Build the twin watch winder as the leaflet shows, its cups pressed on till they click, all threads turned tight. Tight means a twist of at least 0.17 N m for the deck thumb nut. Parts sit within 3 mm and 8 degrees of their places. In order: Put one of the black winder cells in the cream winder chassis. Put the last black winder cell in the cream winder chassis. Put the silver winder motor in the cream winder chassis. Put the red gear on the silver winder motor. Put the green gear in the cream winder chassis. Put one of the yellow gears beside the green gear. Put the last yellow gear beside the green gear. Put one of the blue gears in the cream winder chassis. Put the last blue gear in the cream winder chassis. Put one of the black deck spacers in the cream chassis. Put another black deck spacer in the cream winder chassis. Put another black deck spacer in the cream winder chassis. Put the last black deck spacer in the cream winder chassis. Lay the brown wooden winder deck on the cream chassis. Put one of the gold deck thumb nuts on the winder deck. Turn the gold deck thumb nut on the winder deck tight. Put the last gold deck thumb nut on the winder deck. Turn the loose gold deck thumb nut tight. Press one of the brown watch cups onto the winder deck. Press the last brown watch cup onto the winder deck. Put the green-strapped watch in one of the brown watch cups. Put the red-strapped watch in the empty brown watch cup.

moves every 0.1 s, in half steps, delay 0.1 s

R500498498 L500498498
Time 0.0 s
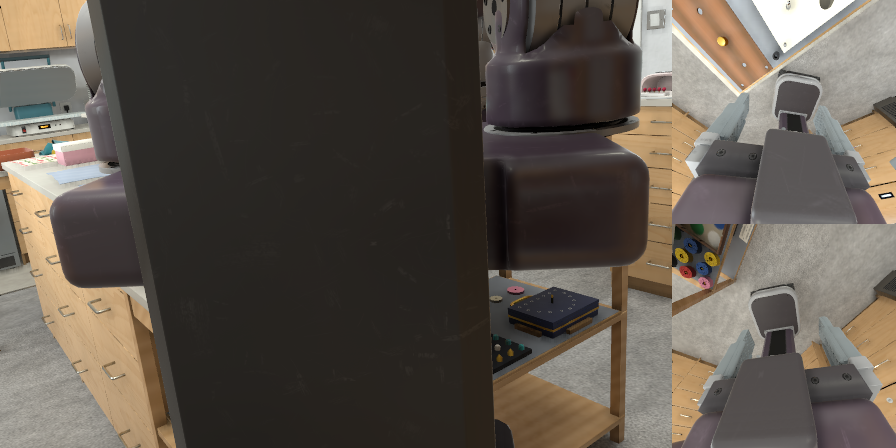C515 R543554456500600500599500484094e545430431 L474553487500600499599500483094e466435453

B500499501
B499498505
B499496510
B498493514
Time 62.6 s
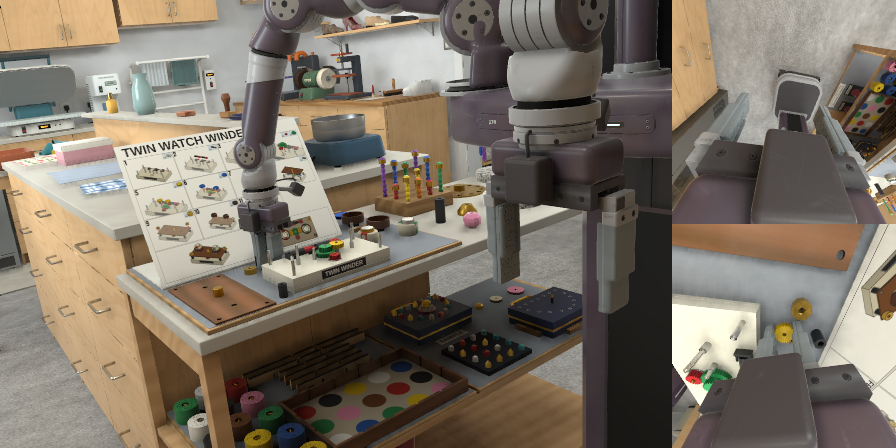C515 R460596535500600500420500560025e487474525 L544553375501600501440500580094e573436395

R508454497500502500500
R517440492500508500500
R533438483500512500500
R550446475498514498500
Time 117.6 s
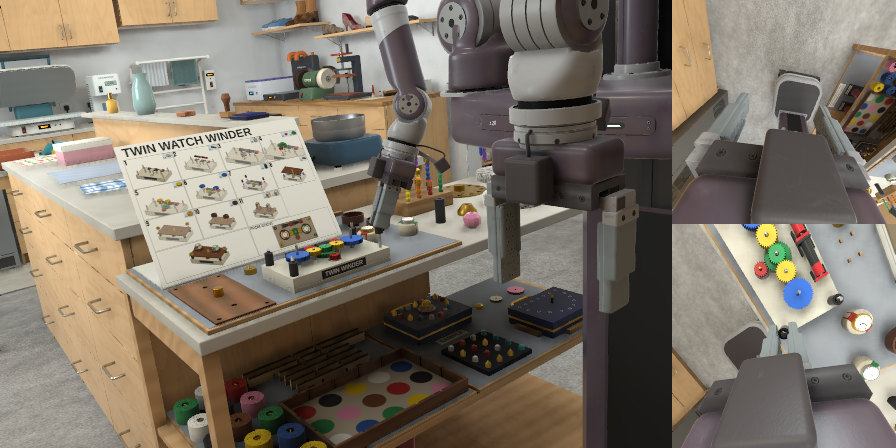C515 R514579532464593491476500597014e529457547 L544553375501600501440500580094e573435394

R502520500
R502520500
R500520500
R500514500
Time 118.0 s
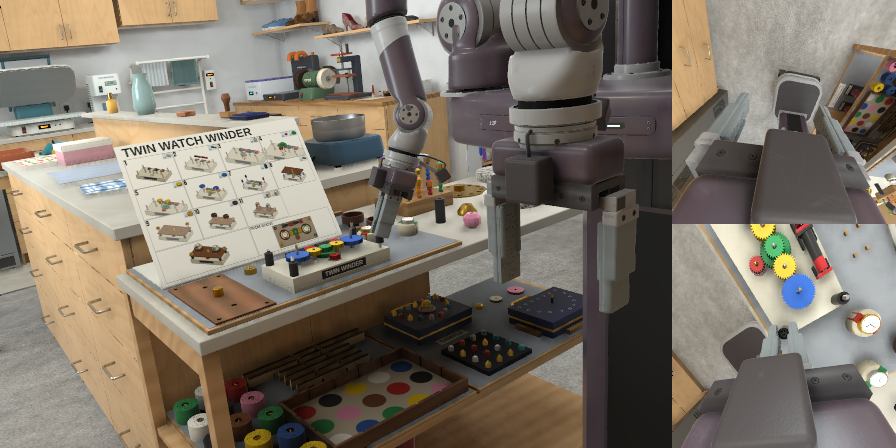C515 R514585532464593491476500597014e528463549 L544553375501600501440500580094e573435394

R502506500
hold
hold
R502500500500500500510
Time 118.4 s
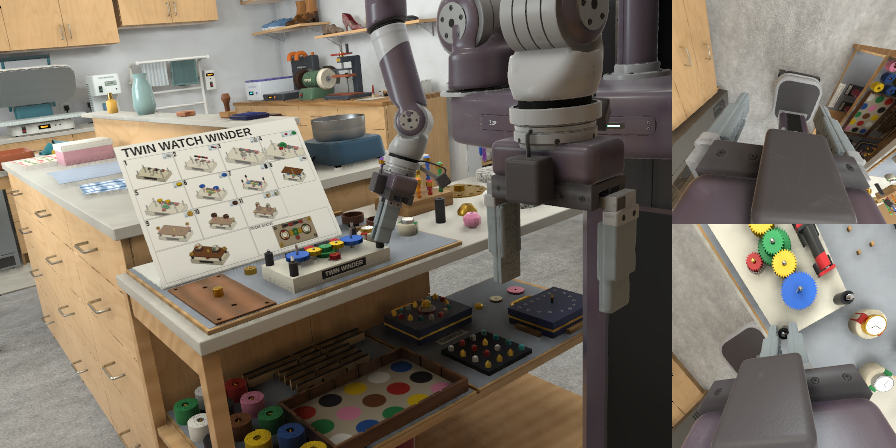C515 R514586532464593491476500597014e528464550 L544553375501600501440500580094e573435394

R502500500500500500507
hold
hold
R500492498
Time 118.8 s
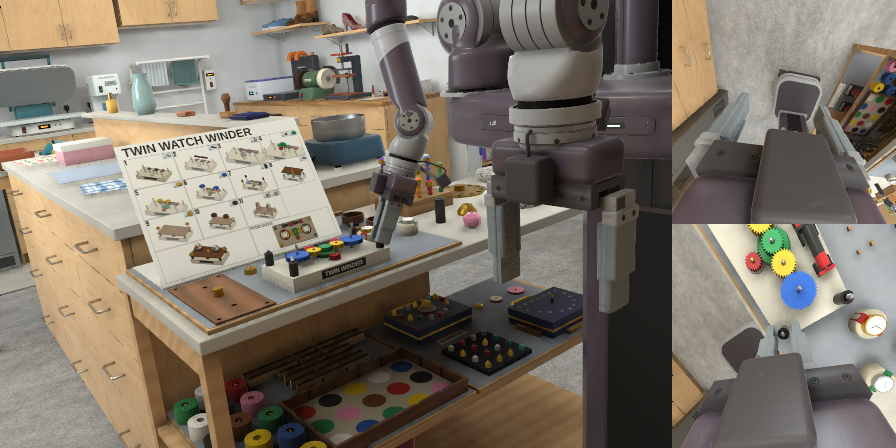C515 R514586532464593491476500597021e528465550 L544553375501600501440500580094e573435394

R502480498
R500466498500498498500
R497452495501496496500
R479454491504490488507
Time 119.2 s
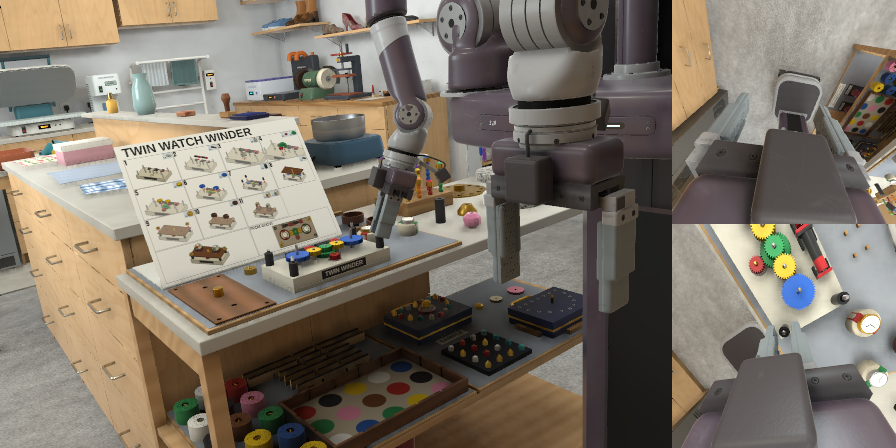C515 R514581532465593491475500597021e528457546 L544553375501600501440500580094e573435394

R458470482507478477500
R441484473510472471500
R433490472512472471500
R435496472512478473500
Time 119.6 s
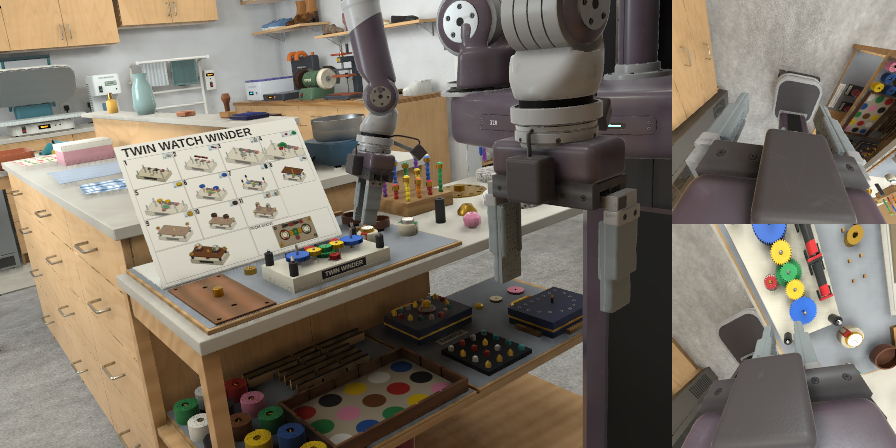C515 R505575528480598492462500592028e516449534 L544553375501600500440500580094e573435394

R435498474511484477500
R441498477511490483500
R458498484
R471498490500500498500
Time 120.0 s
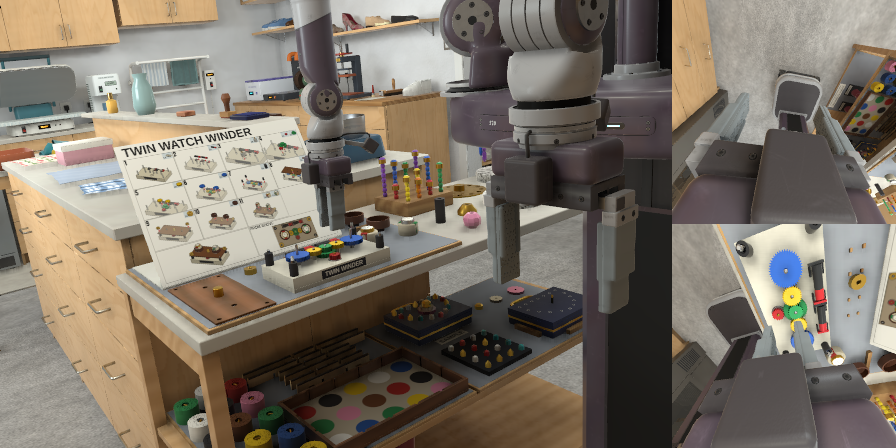C515 R490575522500600500450500586028e498448519 L544553375501600501440500580094e573435394

R477498493
R479500493500500502500
R477500493
R477498489
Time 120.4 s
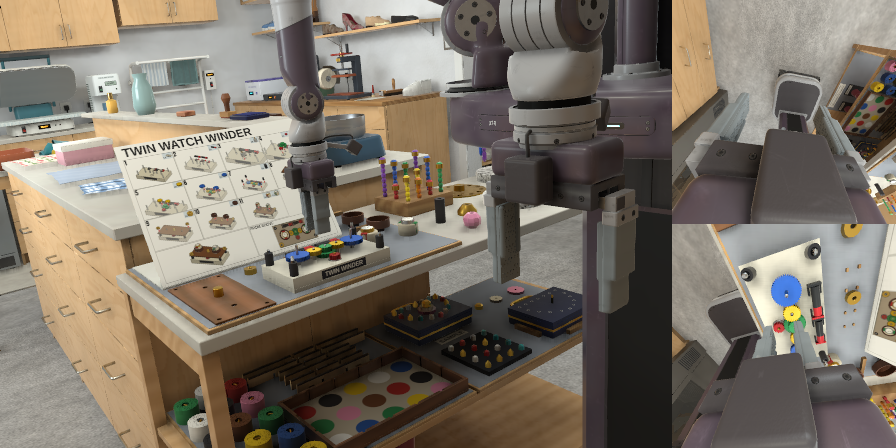C515 R484575521500600500450500587028e493448517 L544553375501600501440500580094e573435394

R477498489
R464500487
R437502477496504499500
R416506468496506499500
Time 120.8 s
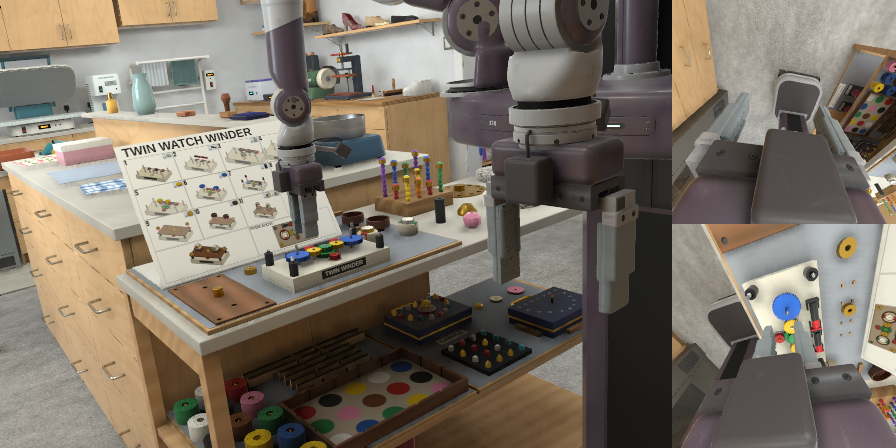C515 R477576518500600502450499587028e490450513 L544553375501600501440500580094e573435394

R408508462498506502500
R408512464500510502500
R410514465500512502500
R416518468500512502500
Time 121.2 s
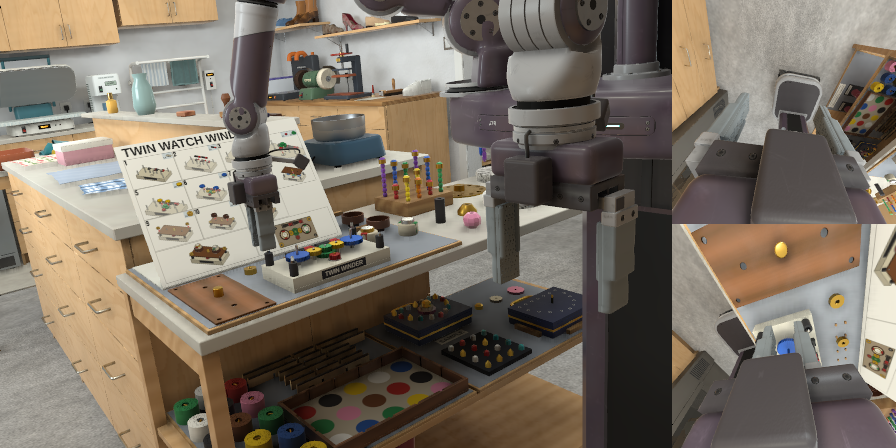C515 R459578511500600500455500589028e486456508 L544553375501600501440500580094e573435394

R421524470500512502500
R437528477500512502500
R462530486500510502500
R481524493500506502500
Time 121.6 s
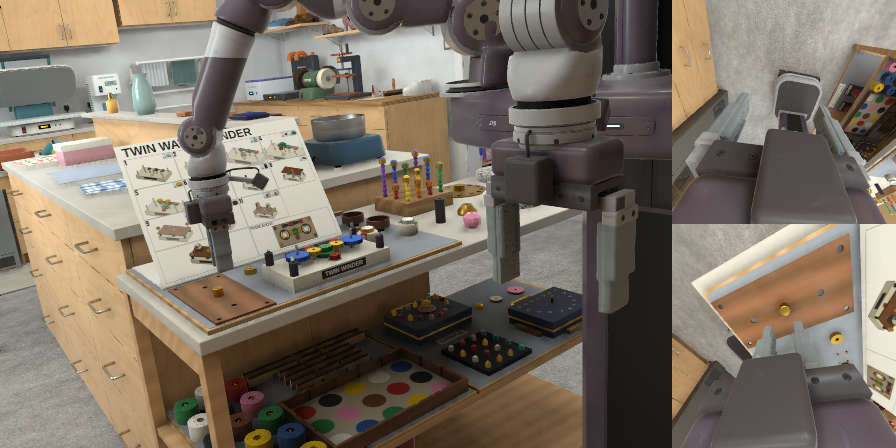C515 R441585504501600500464500593028e480471502 L544553375501600501440500580094e573435394

hold
R500500502
hold
hold
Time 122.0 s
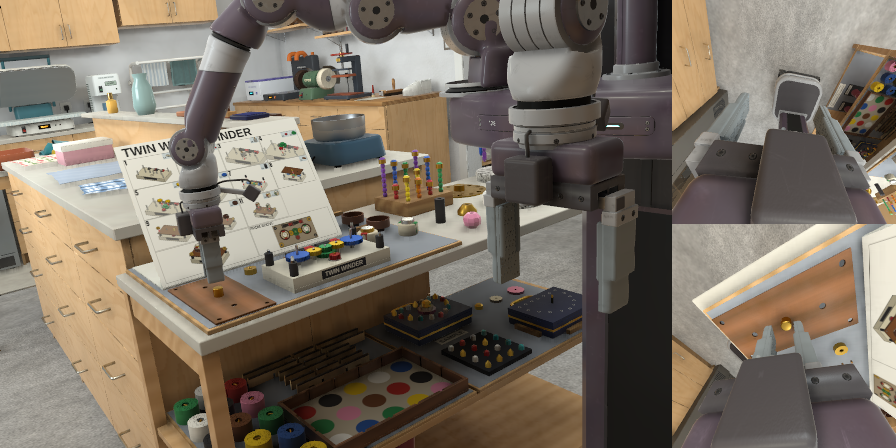C515 R439587504500600500465500594028e480473502 L544553375501600501440500580094e573435394

R504506503
R505514507
R503518505
R504520501
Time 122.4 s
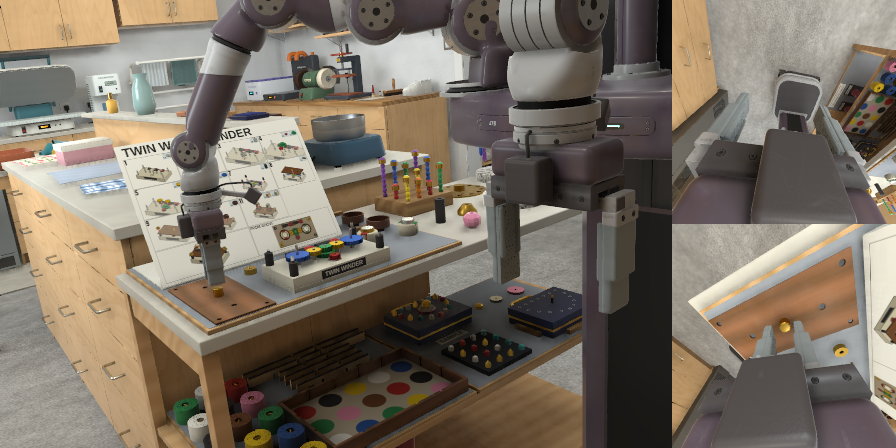C515 R439589504500600500465500594028e480474503 L544553375501600501440500580094e573435394

R502522500
R502520500
R502512500
R502506500
